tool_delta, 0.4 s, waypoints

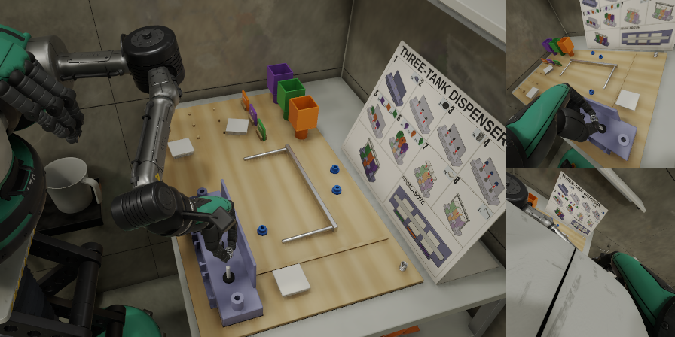R -265 307 404, 0 100 0, 99 0 14, 96, tips 15 -12 123, 21 106 124, 4 106 125, -13 107 122, -28 104 102. L -40 603 452, 23 97 -10, -38 -1 -92, 2, tips 15 -34 124, 16 -58 126, 7 -45 64, -10 -43 57, -22 -41 52. Base. Camera 729, 0 68 73, 100 0 0

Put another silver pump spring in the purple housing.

R500501500t500500500i500500500m500500500r500500500l500500500 L492501522500499500498t500493498i501508497m500500500r500500500l500500500 B500500500
